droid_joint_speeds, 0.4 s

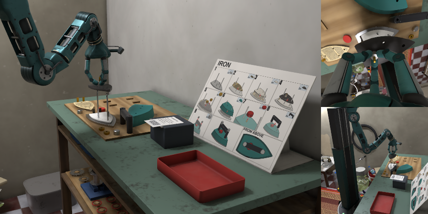R joints -35 11 123 10 -99 162, 379 219 163, 2 -9 -100, -56 -83 6, 10, tips 0 -14 151, 12 7 151, -11 6 151. Torso joints 730. Base. Camera 238 -1181 440, 26 93 -26, 96 -27 1

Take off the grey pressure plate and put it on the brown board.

[0.15, 0.15, -0.10, 0.04, -0.05, -0.07, 0.70, 0.000, 0.000, 0.000, 0.000, 0.000, 0.000, 0.000, 0.000, 0.000, 0.000, 0.000, 0.000, 0.000]
